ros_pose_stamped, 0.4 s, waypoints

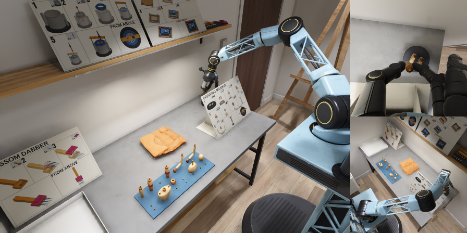R 909 -123 153, 28 -2 -96, 11 -99 5, 13, tips 0 -19 175, 30 106 172, 0 17 177, -30 97 176. Base. Camera -63 919 880, 66 -49 -57, -63 -78 -6
pose: {position: {x: 0.9089, y: -0.1233, z: 0.1533}, orientation: {x: 0.988, y: 0.058, z: 0.139, w: 0.019}}
gripper: {position: 0.0128}
thumb: {thumb_x: 0.0000, thumb_y: -0.0188, thumb_z: 0.1754}
index: {index_x: 0.0303, index_y: 0.1061, index_z: 0.1716}
middle: {middle_x: 0.0000, middle_y: 0.0174, middle_z: 0.1775}
ring: {ring_x: -0.0303, ring_y: 0.0969, ring_z: 0.1757}
base: {forward: 0.0000, left: 0.0000, turn_left: 0.000}

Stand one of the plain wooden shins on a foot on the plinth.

pose: {position: {x: 0.9188, y: -0.1870, z: 0.1298}, orientation: {x: 0.990, y: 0.026, z: 0.140, w: 0.024}}
gripper: {position: 0.0000}
thumb: {thumb_x: 0.0000, thumb_y: -0.0043, thumb_z: 0.1696}
index: {index_x: 0.0303, index_y: 0.1081, index_z: 0.1706}
middle: {middle_x: 0.0000, middle_y: -0.0047, middle_z: 0.1678}
ring: {ring_x: -0.0303, ring_y: 0.0968, ring_z: 0.1758}
base: {forward: -0.0002, left: 0.0000, turn_left: 0.000}
